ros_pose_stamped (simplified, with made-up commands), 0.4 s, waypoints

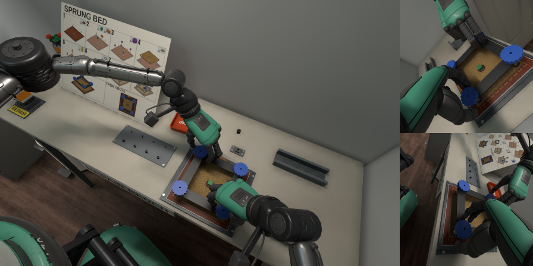R 414 -188 58, 0 0 -100, 14 99 0, 50, tips 15 15 125, 24 79 125, 6 79 126, -10 41 61, -22 40 56. L 507 -33 55, 1 0 -100, -4 100 0, 51, tips 15 -14 124, 23 -79 126, 7 -80 126, -10 -41 62, -22 -40 55. Base. Camera 257 -211 603, 45 34 -83, 65 -76 4
right_pose: {position: {x: 0.4140, y: -0.1877, z: 0.0584}, orientation: {x: 0.072, y: 0.997, z: -0.001, w: 0.002}}
right_gripper: {position: 0.0498}
right_thumb: {thumb_x: 0.0153, thumb_y: 0.0145, thumb_z: 0.1245}
right_index: {index_x: 0.0239, index_y: 0.0792, index_z: 0.1253}
right_middle: {middle_x: 0.0065, middle_y: 0.0794, middle_z: 0.1257}
right_ring: {ring_x: -0.0098, ring_y: 0.0410, ring_z: 0.0613}
right_little: {little_x: -0.0216, little_y: 0.0397, little_z: 0.0555}
left_pose: {position: {x: 0.5069, y: -0.0331, z: 0.0554}, orientation: {x: -0.018, y: 1.000, z: -0.002, w: 0.006}}
left_gripper: {position: 0.0506}
left_thumb: {thumb_x: 0.0153, thumb_y: -0.0140, thumb_z: 0.1244}
left_index: {index_x: 0.0235, index_y: -0.0793, index_z: 0.1255}
left_middle: {middle_x: 0.0067, middle_y: -0.0799, middle_z: 0.1257}
left_ring: {ring_x: -0.0100, ring_y: -0.0405, ring_z: 0.0616}
left_little: {little_x: -0.0217, little_y: -0.0401, little_z: 0.0551}
base: {forward: 0.0000, left: 0.0000, turn_left: 0.000}

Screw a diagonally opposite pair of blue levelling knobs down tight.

right_pose: {position: {x: 0.4142, y: -0.1877, z: 0.0576}, orientation: {x: -0.240, y: 0.971, z: 0.001, w: 0.002}}
right_gripper: {position: 0.0501}
right_thumb: {thumb_x: 0.0154, thumb_y: 0.0148, thumb_z: 0.1245}
right_index: {index_x: 0.0239, index_y: 0.0798, index_z: 0.1253}
right_middle: {middle_x: 0.0064, middle_y: 0.0786, middle_z: 0.1256}
right_ring: {ring_x: -0.0098, ring_y: 0.0410, ring_z: 0.0640}
right_little: {little_x: -0.0217, little_y: 0.0399, little_z: 0.0578}
left_pose: {position: {x: 0.5062, y: -0.0335, z: 0.0558}, orientation: {x: -0.325, y: 0.946, z: -0.005, w: 0.005}}
left_gripper: {position: 0.0507}
left_thumb: {thumb_x: 0.0156, thumb_y: -0.0138, thumb_z: 0.1244}
left_index: {index_x: 0.0235, index_y: -0.0790, index_z: 0.1256}
left_middle: {middle_x: 0.0060, middle_y: -0.0793, middle_z: 0.1256}
left_ring: {ring_x: -0.0097, ring_y: -0.0403, ring_z: 0.0649}
left_little: {little_x: -0.0206, little_y: -0.0384, little_z: 0.0582}
base: {forward: -0.0002, left: 0.0000, turn_left: 0.000}
